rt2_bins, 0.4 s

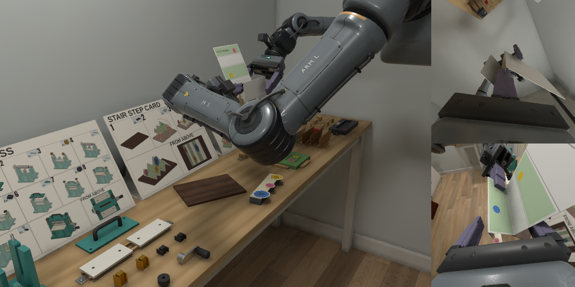R 482 -17 1149, 3 82 -57, 100 0 6, 90. L 480 71 1159, 0 -100 0, 72 0 69, 0. Base. Camera -124 979 1396, 57 -74 -35, -80 -60 -3

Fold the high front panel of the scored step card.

0 128 128 128 128 128 128 117 128 128 128 128 105 128 255 128 128 128
